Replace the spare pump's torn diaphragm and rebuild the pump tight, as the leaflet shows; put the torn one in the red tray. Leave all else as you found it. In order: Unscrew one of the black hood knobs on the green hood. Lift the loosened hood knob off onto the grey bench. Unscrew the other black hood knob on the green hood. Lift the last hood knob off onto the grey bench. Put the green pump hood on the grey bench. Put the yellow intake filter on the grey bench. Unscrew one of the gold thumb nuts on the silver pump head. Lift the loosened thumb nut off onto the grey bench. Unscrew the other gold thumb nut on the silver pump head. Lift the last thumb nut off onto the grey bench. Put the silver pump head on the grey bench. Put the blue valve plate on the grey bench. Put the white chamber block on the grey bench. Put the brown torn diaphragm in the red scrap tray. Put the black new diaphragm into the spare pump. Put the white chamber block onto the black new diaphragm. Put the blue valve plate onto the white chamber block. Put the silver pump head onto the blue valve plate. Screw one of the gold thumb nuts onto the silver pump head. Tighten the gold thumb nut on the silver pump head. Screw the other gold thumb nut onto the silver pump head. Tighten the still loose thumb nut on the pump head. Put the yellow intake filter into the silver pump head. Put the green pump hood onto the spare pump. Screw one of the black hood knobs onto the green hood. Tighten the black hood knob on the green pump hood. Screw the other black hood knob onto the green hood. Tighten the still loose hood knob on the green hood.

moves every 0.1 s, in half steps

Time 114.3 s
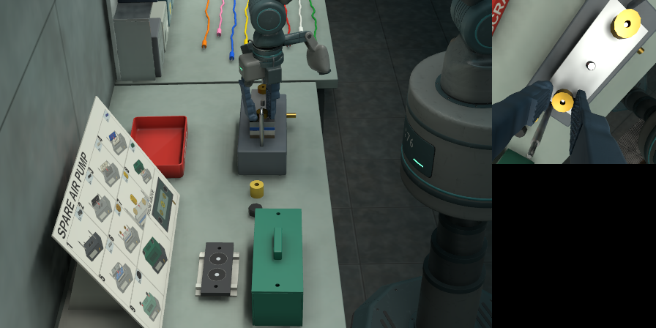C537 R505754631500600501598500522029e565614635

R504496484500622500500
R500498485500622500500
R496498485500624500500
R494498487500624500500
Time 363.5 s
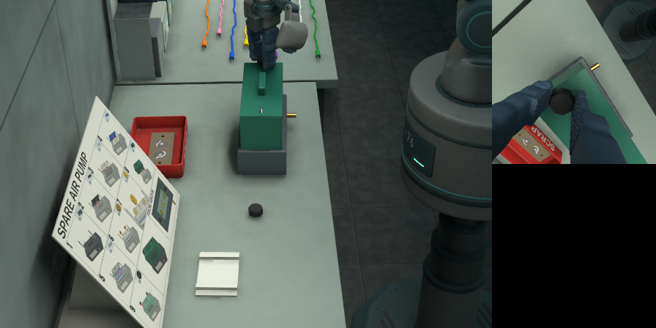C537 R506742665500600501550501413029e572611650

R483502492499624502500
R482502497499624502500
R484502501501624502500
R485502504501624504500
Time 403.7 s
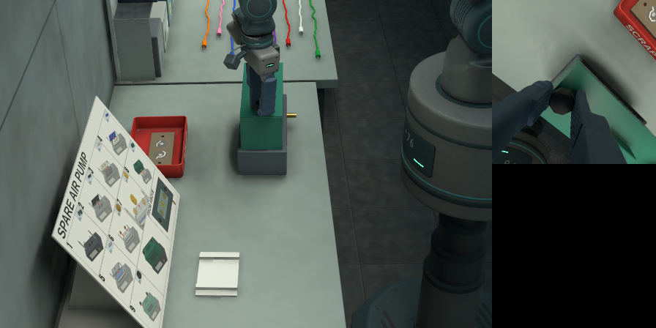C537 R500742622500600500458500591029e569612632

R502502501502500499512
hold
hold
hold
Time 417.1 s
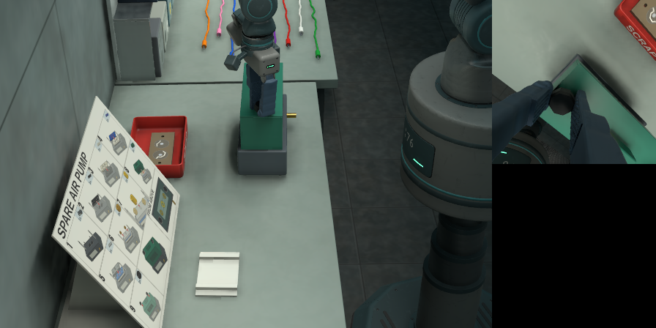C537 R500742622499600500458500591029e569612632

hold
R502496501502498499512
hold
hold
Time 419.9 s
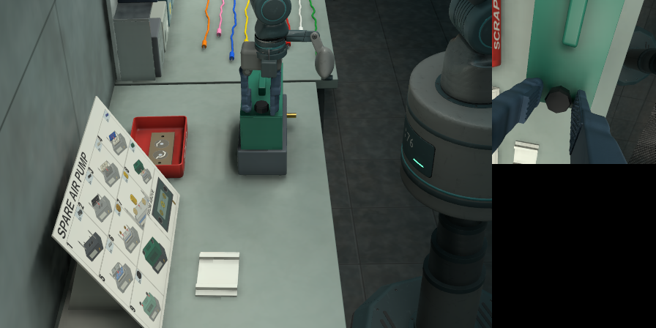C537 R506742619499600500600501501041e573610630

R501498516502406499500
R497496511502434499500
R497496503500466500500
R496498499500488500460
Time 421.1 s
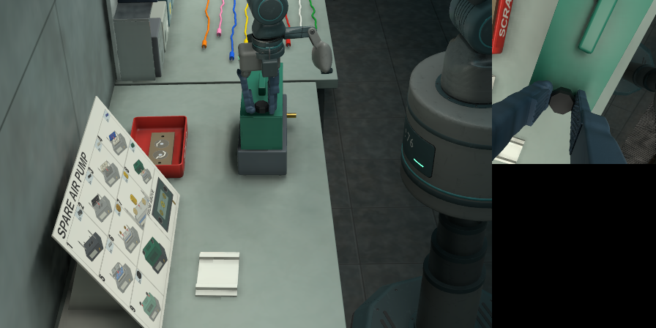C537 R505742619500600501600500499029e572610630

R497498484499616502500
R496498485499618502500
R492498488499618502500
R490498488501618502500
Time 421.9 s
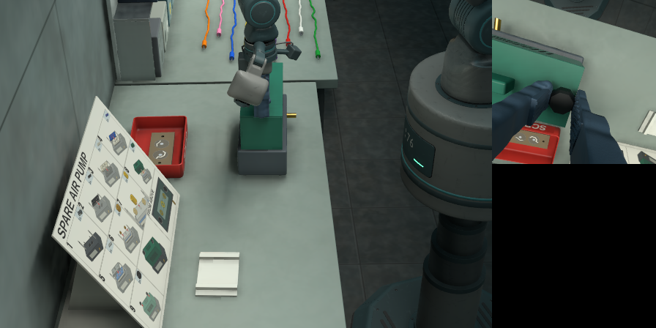C537 R501742615500600500485500401029e569612629

R487498506502620501500
R488498510502620501500
R491498511502618501500
R494498514502618501500
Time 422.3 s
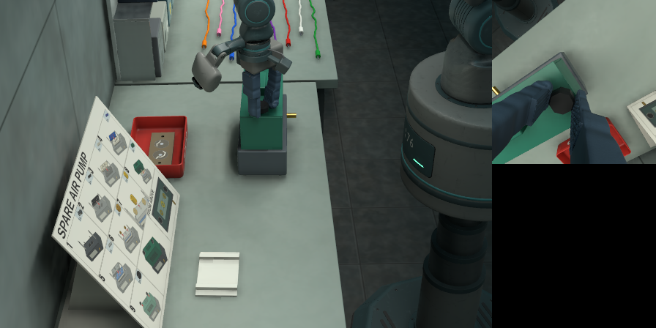C537 R498742617500600499415499447029e568613629

R496498516502618499500
R498498515502618499500
R503498516502620499500
R506498515502620499500
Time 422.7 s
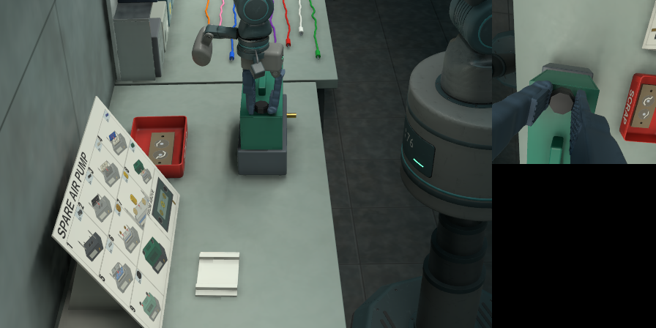C537 R498742620499600500405499530029e568613631

R510498514502620499500
R512498511502614499500
R511498509502594499500
R510498505500566500500
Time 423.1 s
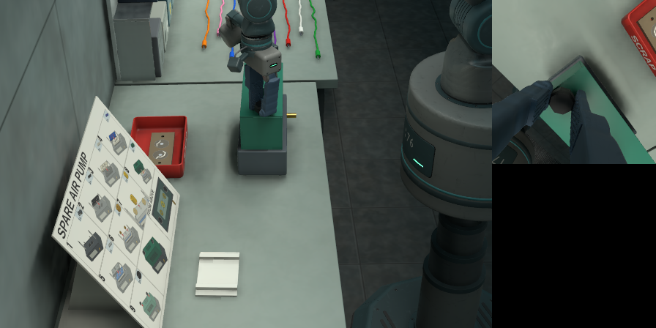C537 R500742622499600500450499586029e569612632

R507498502500536500500
hold
hold
hold
R502498499499500498512
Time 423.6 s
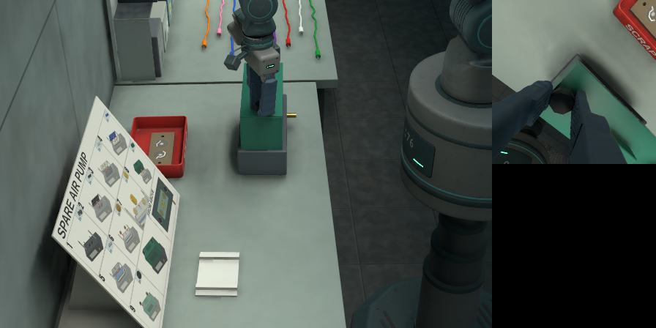C537 R500742622499600500459500591029e569612632

hold
hold
hold
R500498500500488500500
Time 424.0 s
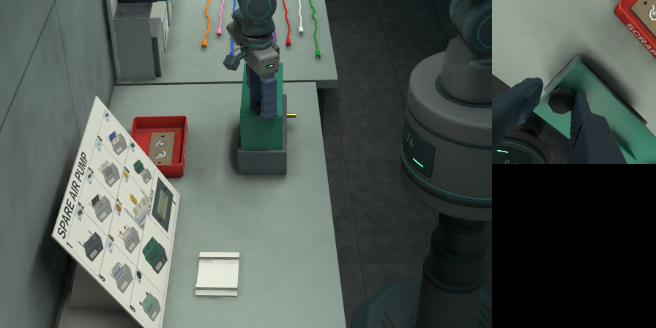C537 R500742623500600500459500591041e569612632

R494496502501466502500
R490496501501436502500
R488498493500406500500
R490498486500388500500
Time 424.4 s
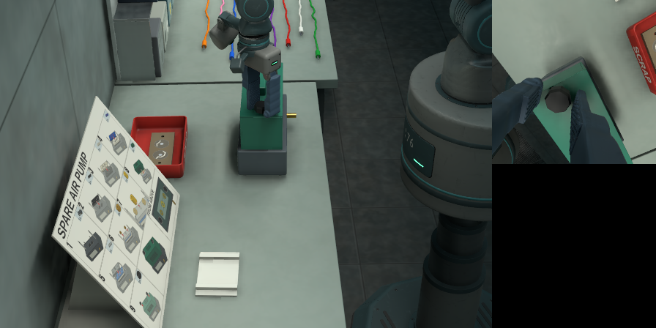C537 R498742622500600500425500566041e568613632

R494498481500382500500
R498496480500380500500
R503498480500380500500
R507498481500380500500
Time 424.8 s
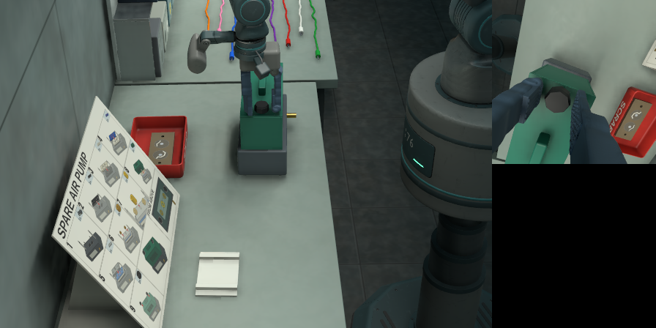C537 R497742618500600501401500486041e567614630

R511498482498380501500
R514496483498380501500
R517496487500382500500
R518498491500382500500
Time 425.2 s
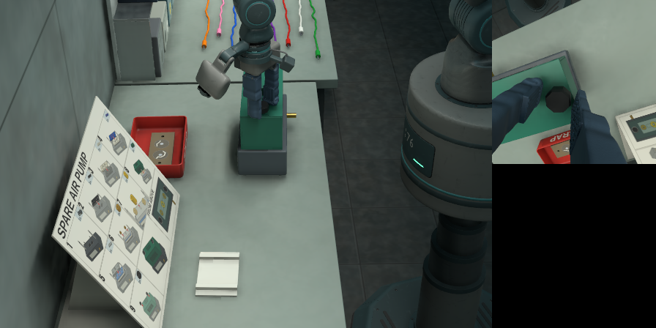C537 R499742615499600501446500416041e568613628

R521498494500380500500
R522498498499380498500
R521496502499380498500
R521498508499380498500
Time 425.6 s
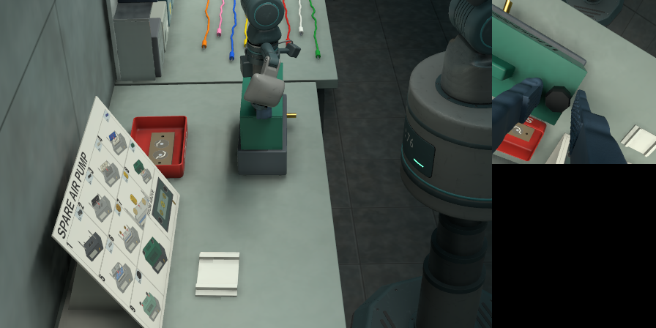C537 R503742614500600501529501404041e571611628

R518498511500382500500
R517498514500382500500
R513498517500380500500
R510498520500380500500
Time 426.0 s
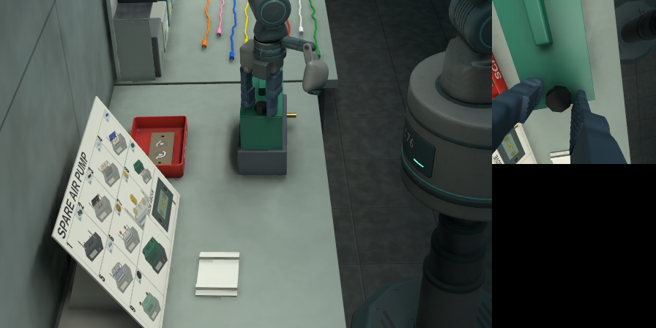C537 R506742617499600500592501460041e573610630

R506498521502380499500
R501496518502394499500
R500496513500420500500
R498498507500450500500
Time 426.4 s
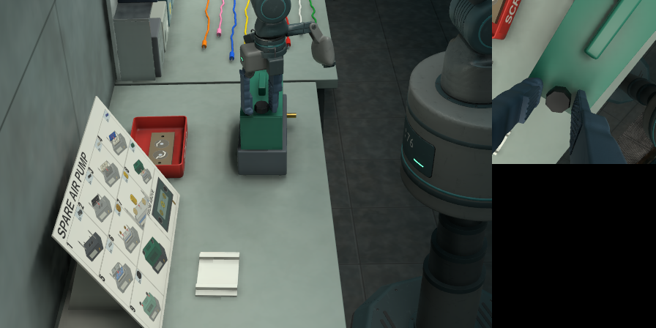C537 R506742621499600500594501533041e573610631

R494498500502478499500
R495498497502494499460
hold
R500498500
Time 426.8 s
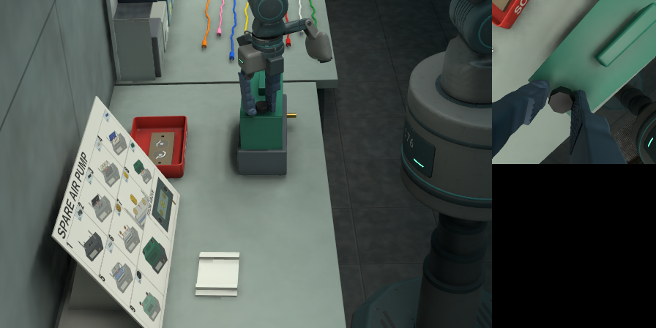C537 R505742621500600500591500542030e572610631

hold
R501498498498514501500
R503498495499534502500
R504498493501564502500
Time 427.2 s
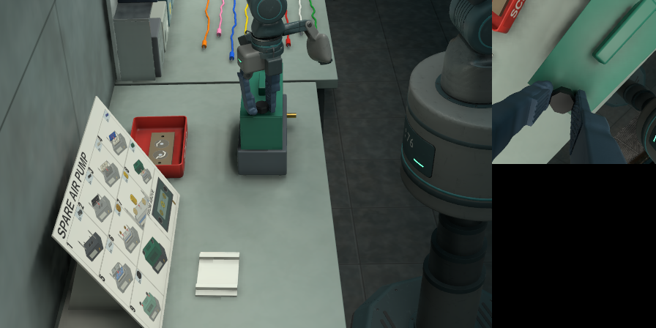C537 R505742620500600500595500532029e572610631

R503498489501594502500
R500498485499614502500
R497498484499620502500
R494498487499622502500
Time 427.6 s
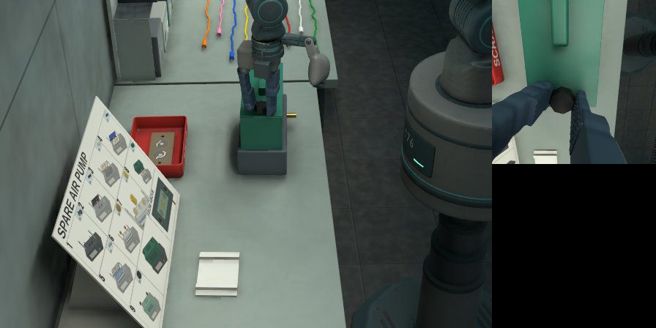C537 R505742618500600501591500458029e572611630

R490498488499622502500
R489498491501622502500
R488498493501622502500
R487498498501622502500
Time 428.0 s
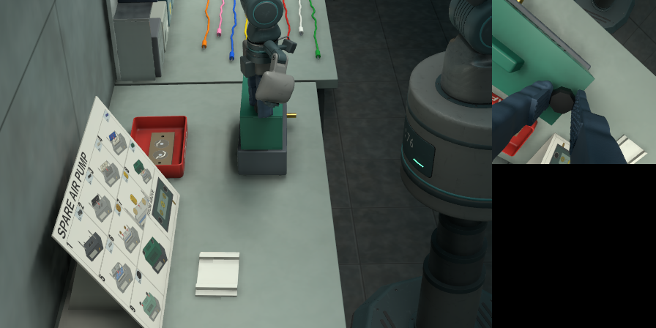C537 R503742615501600500526500403029e570612629

R485498500501622504500
R487498504501622502500
R488498508502622501500
R490498509502622501500
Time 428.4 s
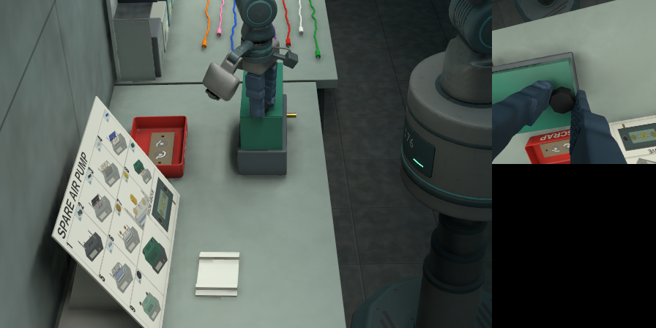C537 R499742616500600499442500419029e568613629

R491498513502622501500
R496498514502622501500
R498498515502622499500
R502498514502616499500
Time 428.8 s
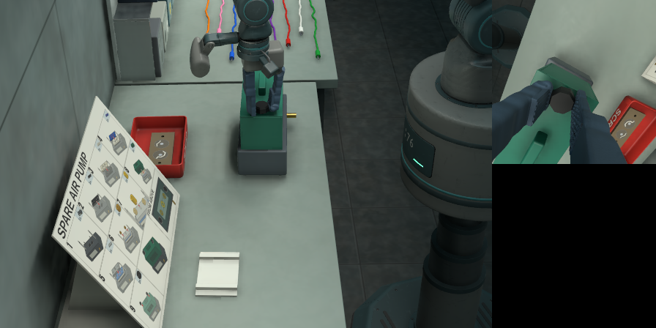C537 R498742619499600499400499493029e568613630

R504498513502606499500
R505498511502596499500
R507498510500586500500
R509498508500574500500
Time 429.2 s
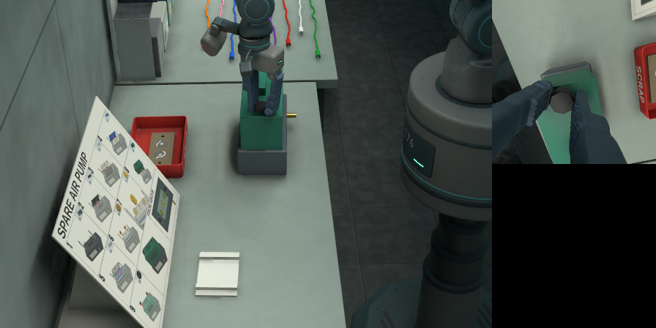C537 R499742621499600500419499558029e568613631

R508498506500564500500
R507498502502546499500
R504498501502526499500
hold
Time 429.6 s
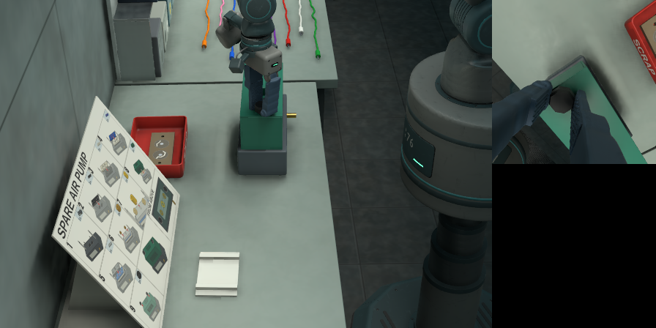C537 R499742622500600501440499580030e569612631

hold
R502498499498504501511
hold
hold
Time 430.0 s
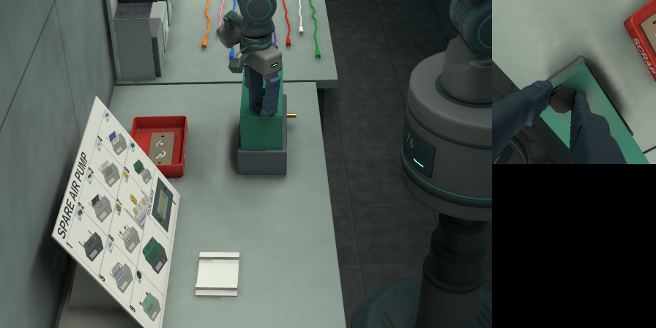C537 R499742622499600500441499580029e569612631

hold
R502496499500502500500
hold
R502494499
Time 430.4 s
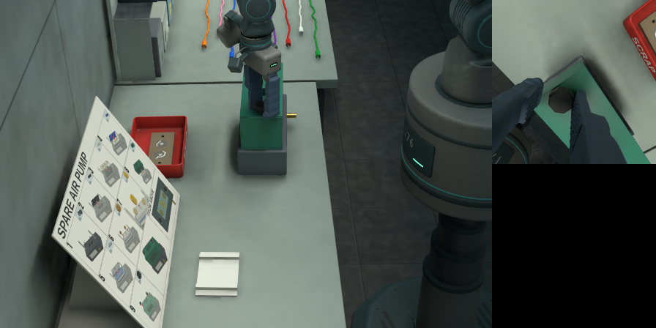C537 R499742622500600500442499581041e569612632

R501474502
R502448506
R516416506
R537400506
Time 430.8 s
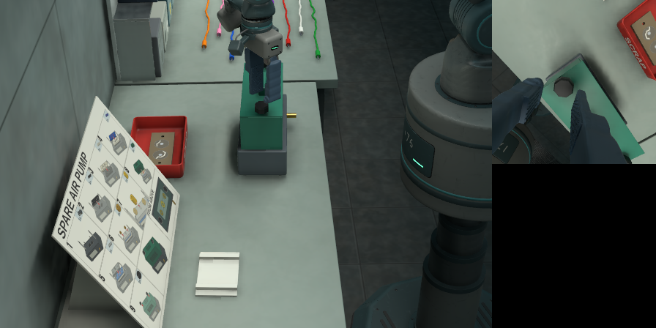C537 R501730623499600500442499581041e575609633

R573408506
R593432506
R587468506
R559496504
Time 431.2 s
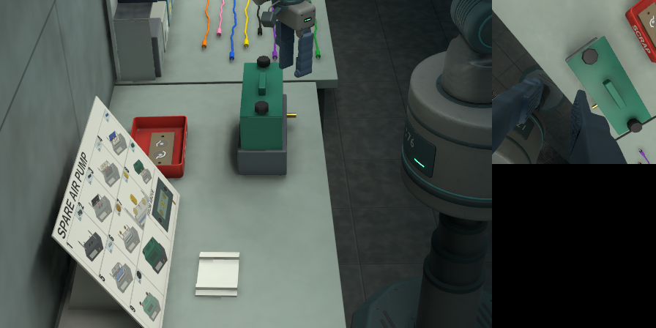C537 R517719625499600500442499581041e595601635

R530508502
hold
hold
hold
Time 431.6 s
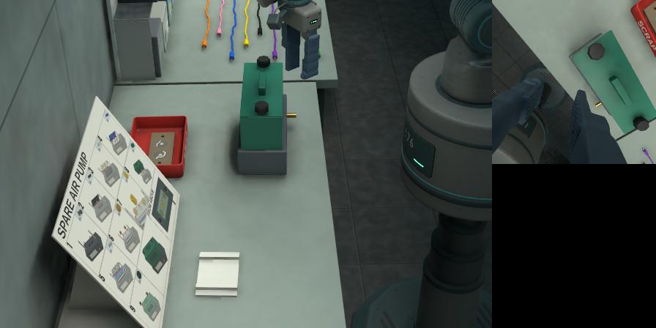C537 R519720625499600500442499581041e597600635

hold
hold
hold
hold
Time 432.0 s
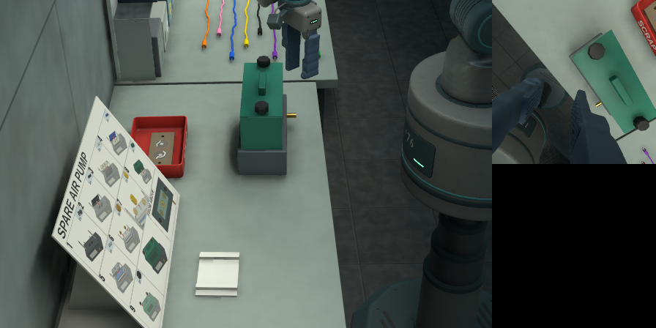C537 R519720625500600500442499581041e597600635

hold
hold
hold
hold
